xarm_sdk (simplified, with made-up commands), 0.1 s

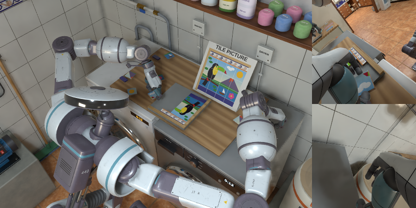R 704 -502 150, 1 -1 -100, 76 -65 1, 37, tips 23 18 142, 23 97 143, 9 54 93. L 586 134 67, -1 1 -100, 23 97 1, 30, tips 24 -24 135, 24 -93 137, 9 -56 79. Base. Camera -248 -791 1314, 46 51 -73, 68 -73 -8
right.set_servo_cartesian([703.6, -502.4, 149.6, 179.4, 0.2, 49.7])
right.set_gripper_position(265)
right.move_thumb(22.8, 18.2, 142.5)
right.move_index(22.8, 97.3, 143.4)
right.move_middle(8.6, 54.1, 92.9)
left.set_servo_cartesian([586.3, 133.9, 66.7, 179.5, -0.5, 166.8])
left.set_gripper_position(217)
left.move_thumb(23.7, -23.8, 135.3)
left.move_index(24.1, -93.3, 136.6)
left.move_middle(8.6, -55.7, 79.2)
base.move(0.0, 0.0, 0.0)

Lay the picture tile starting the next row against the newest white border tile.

right.set_servo_cartesian([703.7, -502.3, 149.2, 179.3, 0.2, 49.7])
right.set_gripper_position(266)
right.move_thumb(23.1, 17.9, 142.5)
right.move_index(22.8, 97.2, 143.5)
right.move_middle(8.7, 54.2, 92.1)
left.set_servo_cartesian([591.7, 115.4, 66.6, 180.3, 0.1, 185.3])
left.set_gripper_position(109)
left.move_thumb(24.0, -30.6, 133.9)
left.move_index(24.5, -85.6, 135.4)
left.move_middle(8.6, -55.8, 79.2)
base.move(-0.1, 0.0, 0.0)
